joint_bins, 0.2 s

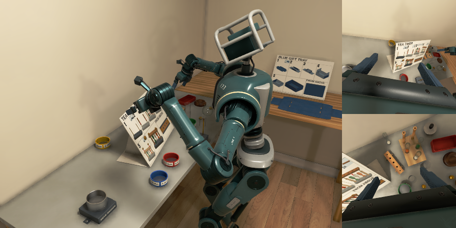R joints 52 69 -35 133 -115 108 74, 405 -332 247, 41 -20 -89, -43 -90 0, 110. L joints 33 76 7 115 -71 76 3, 430 310 417, 59 -59 -55, -59 -78 20, 110. Torso joints 404. Base. Camera 91 1259 898, 20 -87 -46, -98 -22 0

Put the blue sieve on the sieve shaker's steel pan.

128 128 128 128 128 128 128 255 129 128 126 128 128 128 128 255 128 128 128 128
